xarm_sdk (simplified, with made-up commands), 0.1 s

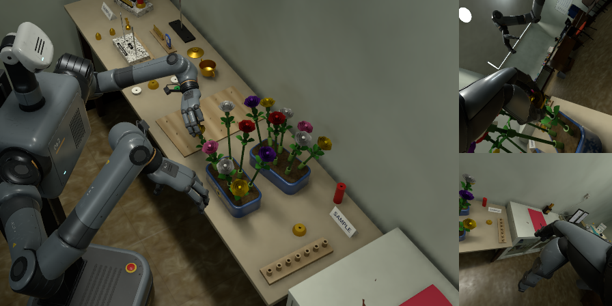R 500 -176 1260, 0 0 -100, 100 0 0, 96, tips 17 -13 122, 29 106 123, 6 107 125, -18 107 121. L 420 295 987, 46 -46 -76, -6 84 -55, 39, tips 17 -20 124, 26 -76 125, 6 -77 125, -14 -43 56. Base. Camera 758 -931 2333, -12 64 -76, 98 19 1
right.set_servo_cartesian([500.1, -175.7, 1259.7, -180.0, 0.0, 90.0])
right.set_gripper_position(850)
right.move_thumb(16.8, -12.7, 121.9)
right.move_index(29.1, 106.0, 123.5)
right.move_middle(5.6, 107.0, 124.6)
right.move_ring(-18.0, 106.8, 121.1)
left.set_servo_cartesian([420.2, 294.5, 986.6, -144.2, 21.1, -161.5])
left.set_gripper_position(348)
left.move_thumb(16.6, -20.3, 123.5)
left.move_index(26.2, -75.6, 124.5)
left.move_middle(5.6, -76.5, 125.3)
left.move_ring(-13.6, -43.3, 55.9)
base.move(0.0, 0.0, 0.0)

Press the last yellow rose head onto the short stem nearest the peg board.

right.set_servo_cartesian([500.1, -175.8, 1259.9, -180.0, 0.0, 90.0])
left.set_servo_cartesian([420.6, 294.6, 986.6, -144.2, 21.1, -161.5])
left.set_gripper_position(211)
left.move_thumb(19.5, -48.2, 115.6)
left.move_index(24.9, -61.1, 121.5)
left.move_middle(5.6, -60.8, 120.5)
left.move_ring(-13.4, -43.4, 55.9)
